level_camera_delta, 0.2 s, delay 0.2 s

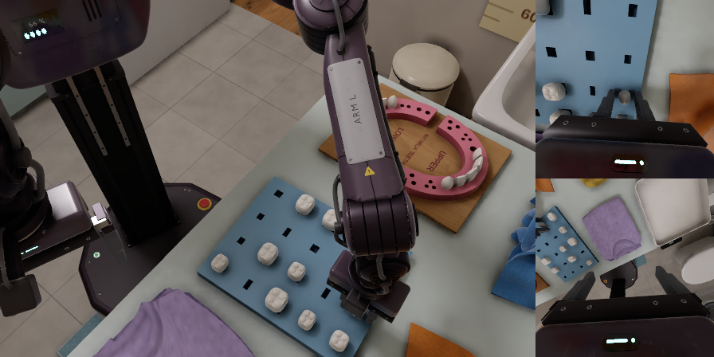R -225 499 218, 1 100 0, -87 1 -49, 110. L 141 793 288, 0 100 0, 83 0 -56, 36. Base. Camera 831, -1 82 57, 100 1 0

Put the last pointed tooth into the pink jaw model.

R500500500 L500500500500500500464 B500500500
